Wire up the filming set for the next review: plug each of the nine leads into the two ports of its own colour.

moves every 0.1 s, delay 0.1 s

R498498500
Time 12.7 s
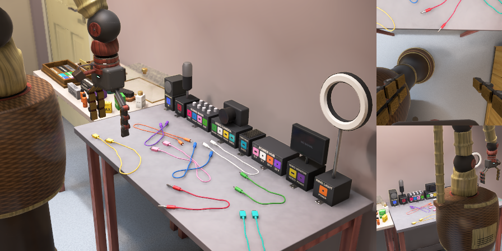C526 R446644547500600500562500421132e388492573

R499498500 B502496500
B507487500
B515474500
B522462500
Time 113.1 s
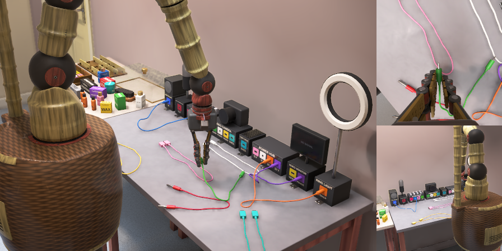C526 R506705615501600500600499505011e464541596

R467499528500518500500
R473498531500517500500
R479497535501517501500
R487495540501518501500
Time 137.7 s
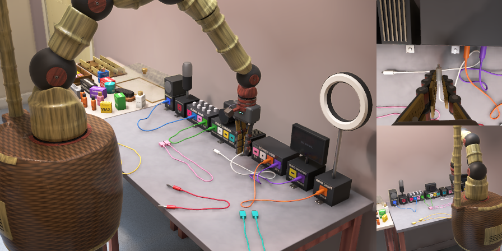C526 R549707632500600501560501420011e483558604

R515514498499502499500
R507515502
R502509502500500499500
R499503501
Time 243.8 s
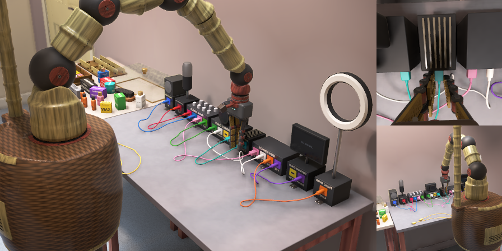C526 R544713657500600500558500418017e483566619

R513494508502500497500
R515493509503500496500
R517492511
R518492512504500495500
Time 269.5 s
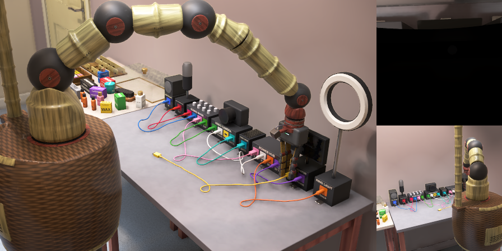C526 R583713605499600500558501419017e503579589

R498498499501500498500
R497498499
hold
hold
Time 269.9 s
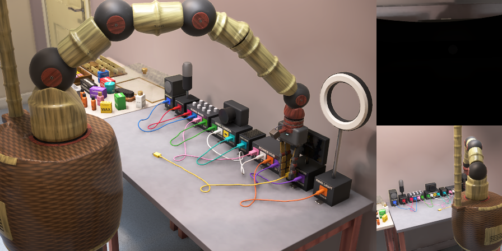C526 R583713605500600500559500419017e502577589

R498498500500500500510
R498498501500500500508
hold
hold
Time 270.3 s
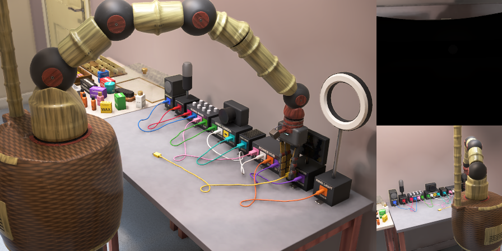C526 R583713605500600500558500419017e501577589

R498498500
hold
hold
hold
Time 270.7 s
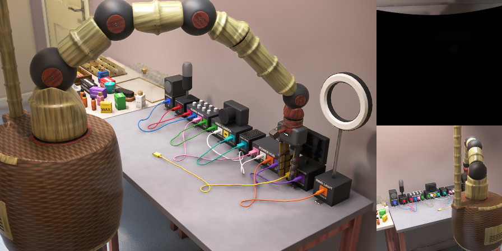C526 R582713605500600500558500419025e501577588

R499498500
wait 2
R496492498
R493483496
R488468494
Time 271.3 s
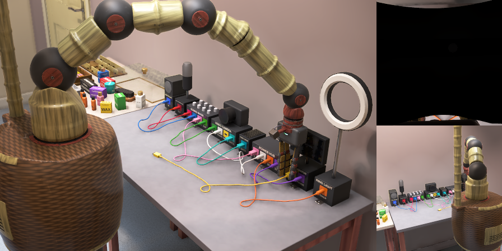C526 R582711604500600500558500419025e500574588

R481458493500499500525
R471455496500495500500
R462461502500489501500
R455473513500483501500
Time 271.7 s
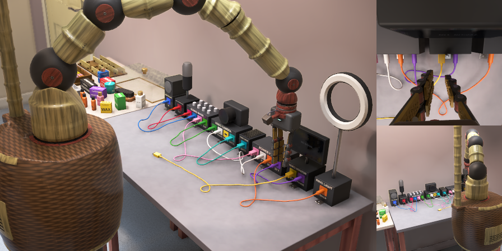C526 R572695602501600501564500423025e491557586

R450485522500479501500
R448495527499476501500
R448497528499475501500
R447498528500475501500
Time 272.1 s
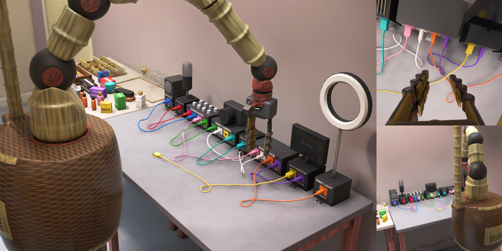C526 R552692612501600500584499446050e480547591

R447498528501476501500
R447499527500476501500
R448499527500476500500
R448498528500476500500
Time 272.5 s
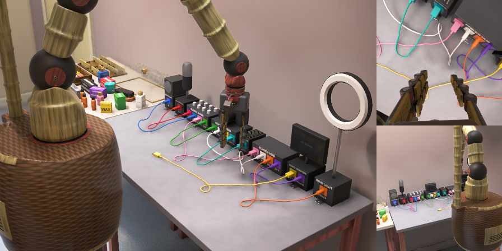C526 R531692622501600500597499477050e470540597

R448498528501476501500
R448498528501475501500
R448499527500475501500
R448499527500476501500
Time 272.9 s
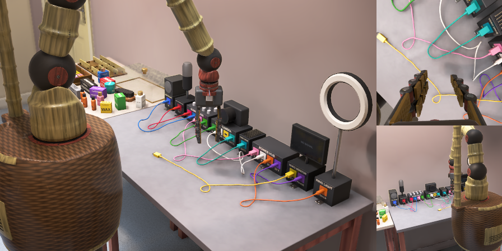C526 R510692633501600500599499512050e459535603

R449498527500476501500
R449499527501476501500
R449499527501476501500
R449501526501476501500
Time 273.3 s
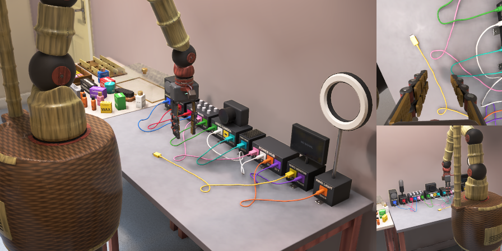C526 R489692644501600500590499544050e448532609

R452504525501477501500
R459515521500480501500
R469524517500485501500
R482525509501491501500
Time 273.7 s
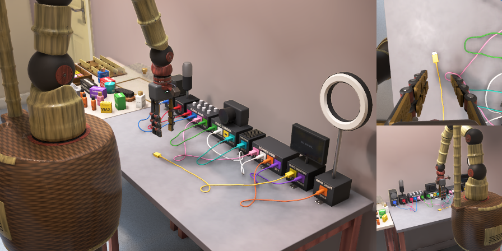C526 R472697653501600499574500567050e442534617

R492518504
R498508500501499501500
hold
hold
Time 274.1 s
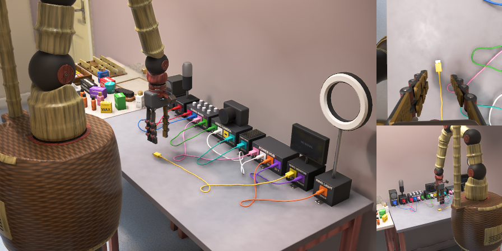C526 R470703654500600500572500570050e443537620

hold
R500499499
hold
R502499498
R502499497
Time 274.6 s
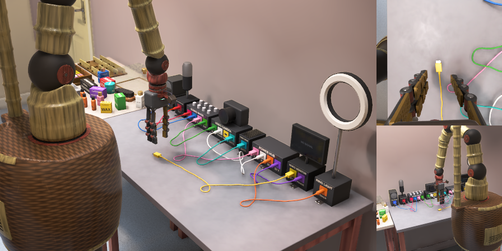C526 R470703654500600500572500570050e444538620

hold
hold
hold
R499507498501500500482
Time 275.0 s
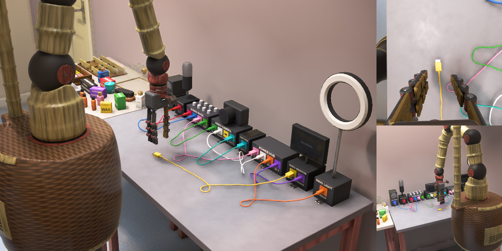C526 R471703654500600500572500570050e444538620

R499517498
R499531497
R501538498
R500535498
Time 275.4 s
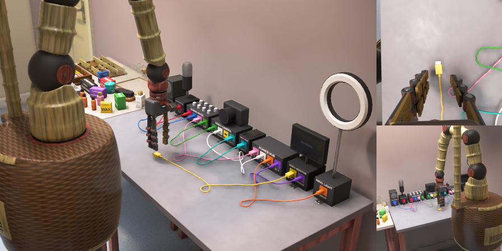C526 R470714653500600500572500570040e448546625

R500525498
R500513499
R499506498
hold
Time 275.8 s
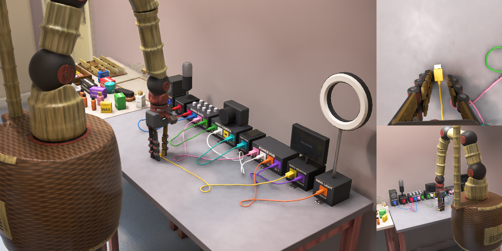C526 R471721653500600501572499570032e451552628

R499501498500500500490
R499501499500500500490
R499501498500500500490
hold
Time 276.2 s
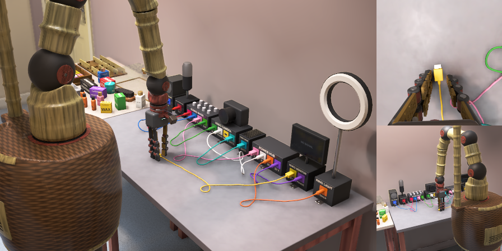C526 R471721653500600501572499570032e451552629

hold
R499501499500500500469
hold
hold
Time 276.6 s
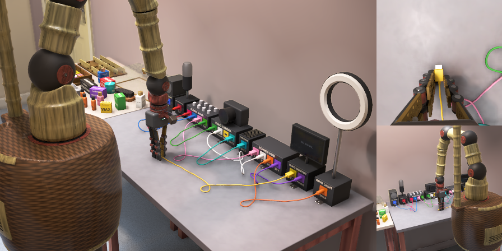C526 R471722653500600501572499570018e451552629

hold
hold
hold
hold
R499494498
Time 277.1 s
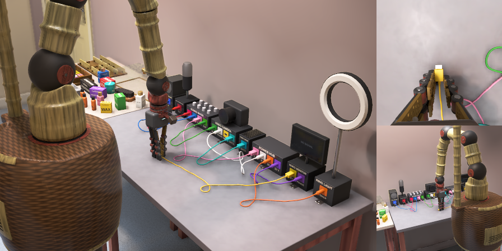C526 R471722653500600501572499570017e451552629

R500485498500501500500
R505471501501506500500
R513461503500512500500
R526462509500524500500
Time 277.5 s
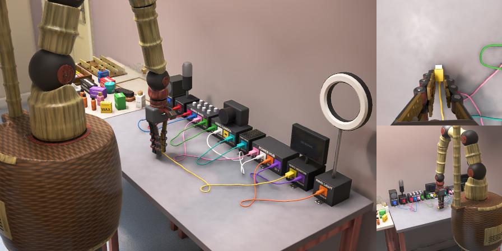C526 R472712654501600501577499564017e448545624

R537472513500535500500
R546485518500544500500
R551494519500548500500
R552498519500550500500
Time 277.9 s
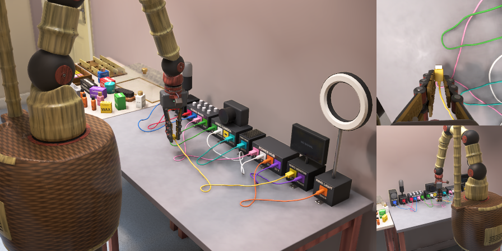C526 R489705661500600501599500513017e454544623

R552498518500550499500
R551498518500550499500
R550499518500549499500
R546501517501545499500
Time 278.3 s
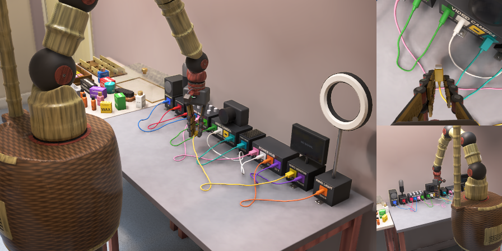C526 R510706669500600500585500447017e464552626

R540505515501538499500
R529512512501526499500
R519516508500514499500
R510515504500505499500
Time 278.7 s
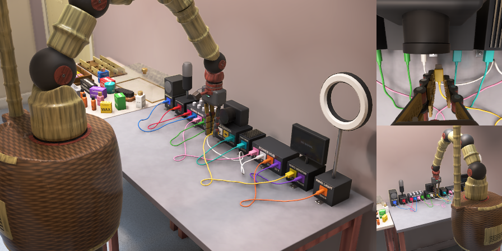C526 R523710675500600500558500419017e471561629

R505509502
R501503500
R499500499501500500500
hold
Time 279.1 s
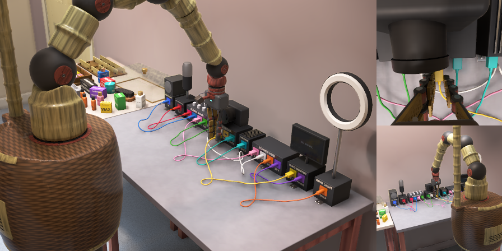C526 R524713676501600500557500418017e472563630

hold
hold
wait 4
R503497500
R506497502
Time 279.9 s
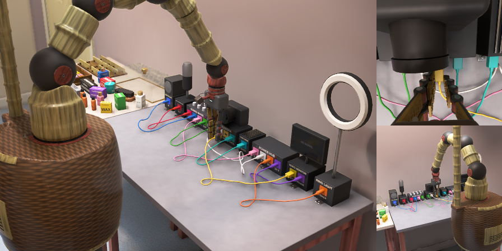C526 R524713676500600501557500418017e472563630

R508497503
R507499503
R506498503
R505498503
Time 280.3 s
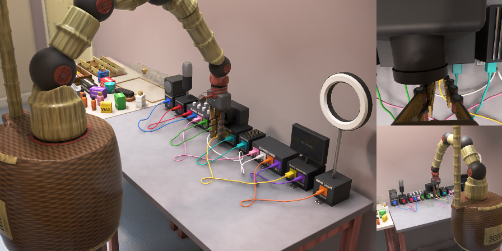C526 R527713677500600501557500418017e473565630

R504497502500500499500
R505497502501500499500
R507496504501500498500
R509496505
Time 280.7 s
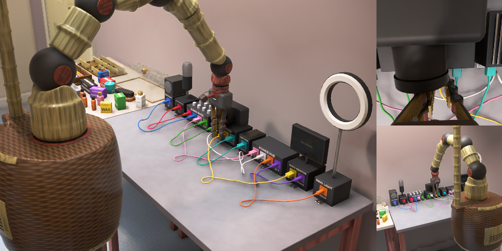C526 R528713678501600501557500418017e474566631

R510495506501500498500
R511495507
R512494507503499497500
R513493508
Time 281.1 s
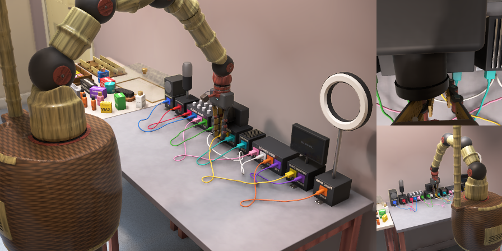C526 R529713679500600500557500418017e474567631

R513493509503500496500
hold
R510494506503501497500
R506496504502501498500
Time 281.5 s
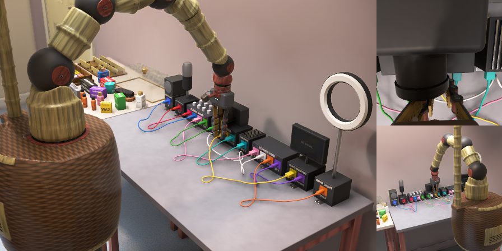C526 R529713679500600500558500419017e475568632

R501497501
R498498498501501499500
R497498497
hold
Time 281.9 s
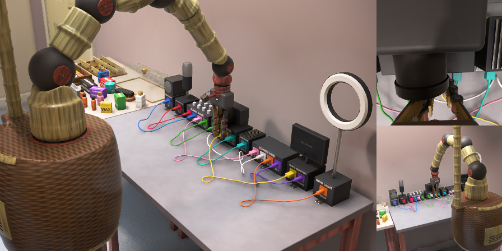C526 R529713679500600501558500418017e474566631

hold
R498498498500500500510
R499498498500500500508
hold
hold
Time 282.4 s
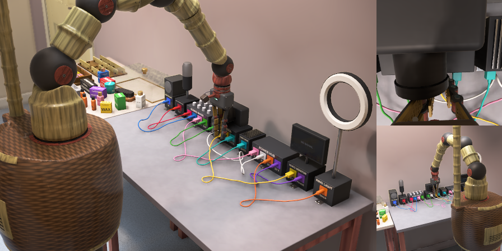C526 R529713679501600501558500418017e474566631

hold
hold
R500498500
hold
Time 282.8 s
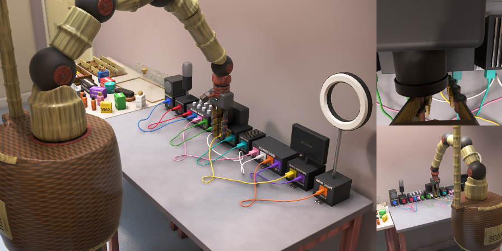C526 R529713679501600501557500418025e474566631

hold
hold
R497493497
R495486495
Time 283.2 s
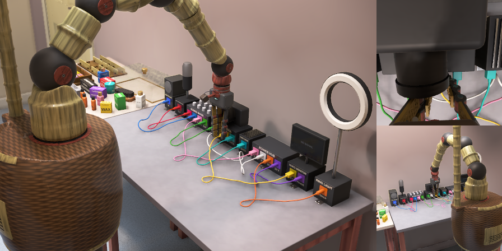C526 R529712679501600501557500418025e473565631

R490474491500500500500
R486466488
R483462483
R482464478
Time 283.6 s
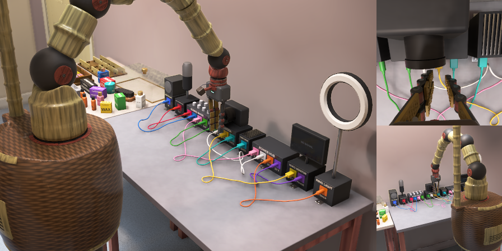C526 R524701675501600501557500418025e468554626

R480468471
R479471466
R478472461
R478472460
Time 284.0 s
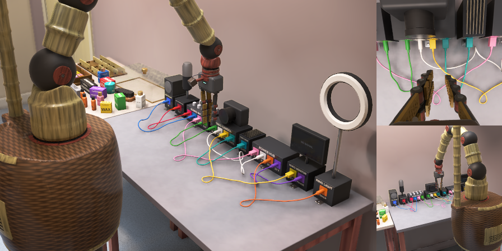C526 R517690664501600501557500418025e463544620

R479473462
R481476467
R486483476
R491490485
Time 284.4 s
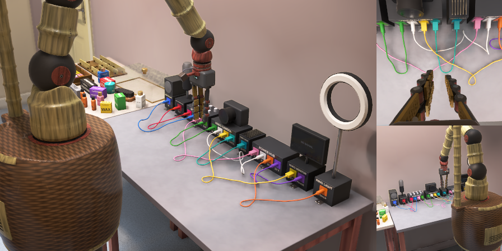C526 R509680649502600501557500418025e453531607

R496495493
hold
hold
hold
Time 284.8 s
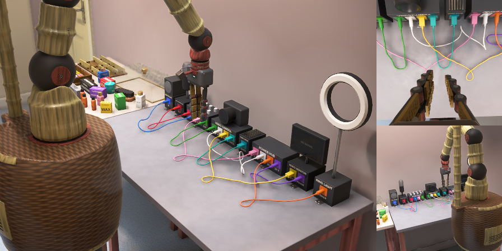C526 R508679648501600501557500418025e452530606

R499498498
hold
hold
hold
R500498498
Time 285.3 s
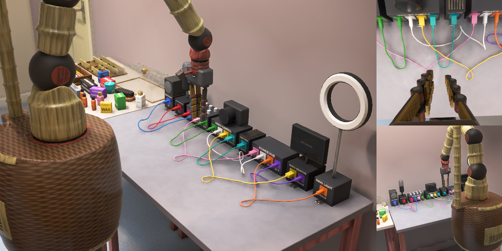C526 R508679648501600501557500418025e452530606

hold
hold
hold
hold
hold
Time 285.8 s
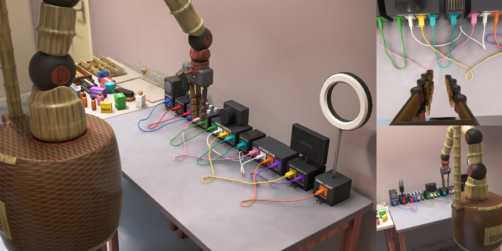C526 R508679648501600501557500418025e452530606

hold
hold
hold
hold
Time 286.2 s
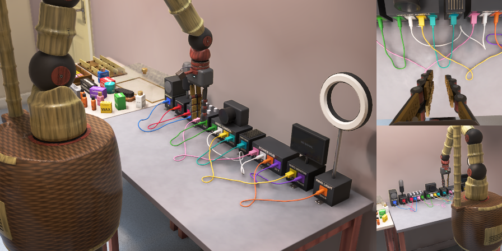C526 R508679648501600501557500418025e452530606

done
